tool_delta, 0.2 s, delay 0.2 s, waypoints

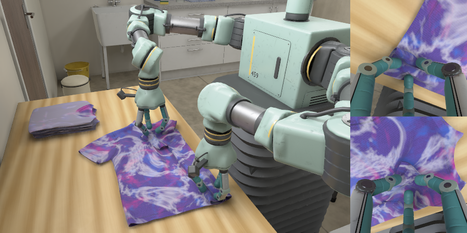R -79 470 762, 0 100 0, 63 0 78, 26, tips 0 -23 146, 18 10 146, -18 10 146. L 92 491 513, 0 100 0, -99 0 15, 29, tips 0 23 147, 19 -11 146, -20 -11 146. Base. Camera 509, 0 49 87, 100 0 0

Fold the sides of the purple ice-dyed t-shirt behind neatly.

R514514451499501500512t500496501i505503501m495503501 L500500501501500500499t500499499i501499501m501500499 B500501500
